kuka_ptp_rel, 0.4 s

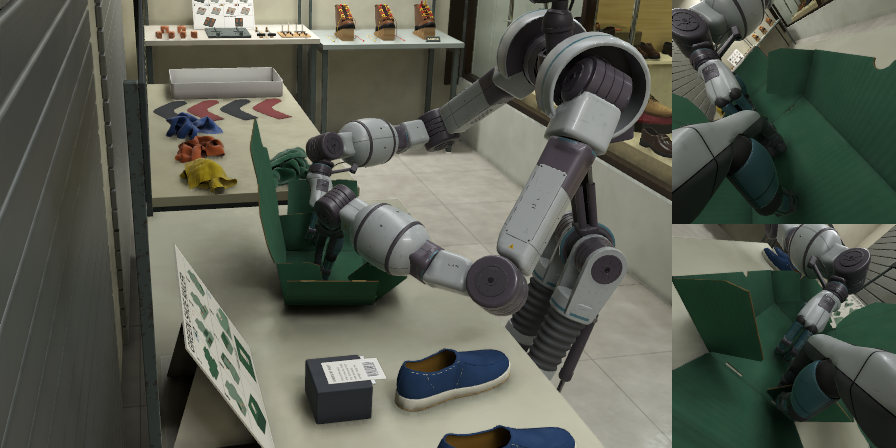R joints 42 45 -42 101 76 -63 -63, 618 -166 52, 24 1 -97, -2 100 1, 0, tips 20 48 152, 28 65 154, 7 65 153. L joints 39 25 -42 100 58 -70 -51, 593 -13 24, 18 -1 -98, 0 100 -1, 68, tips 20 -16 153, 30 -104 154, 6 -105 154. Torso joints 545. Base. Camera 693 1938 945, -6 -92 -38, -100 5 3

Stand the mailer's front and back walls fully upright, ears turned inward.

R: PTP_REL {A1 -0.13, A2 0.10, A3 0.01, A4 0.11, A5 0.00, A6 0.09, A7 -0.01}
R: SET_index({index_x 0.2, index_y 1.8, index_z 1.1})
L: PTP_REL {A1 0.09, A2 0.09, A3 0.05, A4 0.46, A5 0.00, A6 -0.30, A7 0.37}
L: GRIP(72.9)
L: SET_middle({middle_x 0.0, middle_y -1.4, middle_z -0.1})
